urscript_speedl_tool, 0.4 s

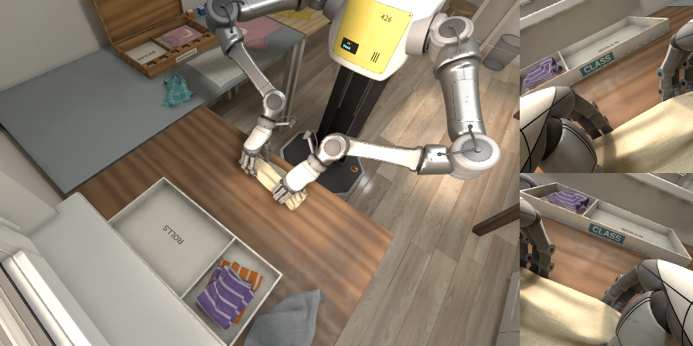R 46 753 534, 15 97 -19, -73 -2 -68, 47, tips 14 22 134, 25 85 136, 7 86 135, -11 81 132. L 127 755 450, -18 97 16, 72 2 69, 50, tips 13 -18 134, 25 -84 136, 7 -84 135, -12 -83 132. Base. Camera 774, 5 83 56, 100 -6 0

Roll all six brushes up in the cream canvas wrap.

speedl(in_tool([-0.002, 0.001, 0.000, 0.00, 0.00, 0.00]), a=5) # right
rq_move(175) # right
set_thumb([0.000, -0.010, 0.002]) # right
set_index([0.002, 0.005, 0.002]) # right
set_middle([0.000, 0.000, 0.000]) # right
set_ring([0.000, -0.003, 0.000]) # right
speedl(in_tool([0.000, 0.000, 0.000, 0.00, 0.00, 0.00]), a=5) # left
rq_move(172) # left
set_thumb([0.000, 0.001, 0.001]) # left
set_index([-0.002, 0.003, -0.002]) # left
set_middle([0.000, 0.005, 0.000]) # left
set_ring([0.000, 0.006, 0.001]) # left
set_base([0.000, 0.000, 0.000])
